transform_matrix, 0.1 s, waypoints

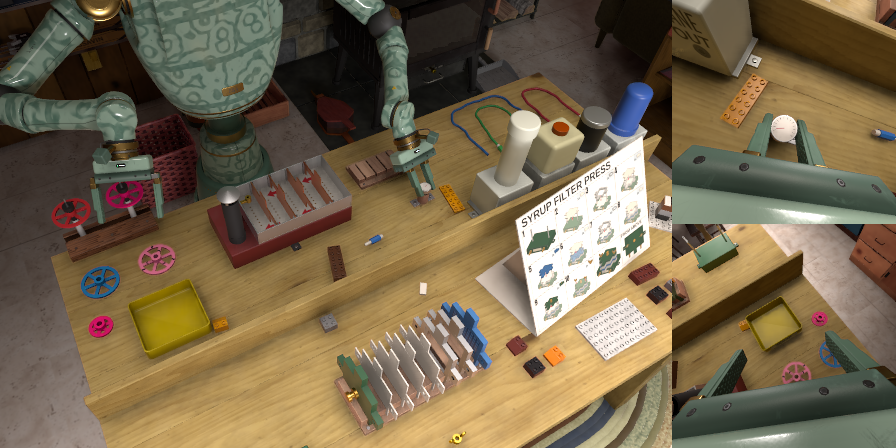R 440 -366 236, 59 -24 -77, -35 -94 2, 110. L 548 341 48, 64 8 -76, 14 -99 1, 31. Base. Camera 1328 -373 1185, -54 31 -78, 48 87 1
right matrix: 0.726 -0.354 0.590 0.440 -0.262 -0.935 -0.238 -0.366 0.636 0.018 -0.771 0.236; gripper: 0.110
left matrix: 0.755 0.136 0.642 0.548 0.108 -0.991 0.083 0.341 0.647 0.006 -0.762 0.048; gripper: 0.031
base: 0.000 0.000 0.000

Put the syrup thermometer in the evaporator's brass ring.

right matrix: 0.729 -0.345 0.591 0.441 -0.254 -0.938 -0.235 -0.365 0.636 0.021 -0.771 0.236
left matrix: 0.755 0.139 0.641 0.548 0.109 -0.990 0.086 0.341 0.647 0.005 -0.763 0.067; gripper: 0.000
base: 0.000 0.000 -0.001
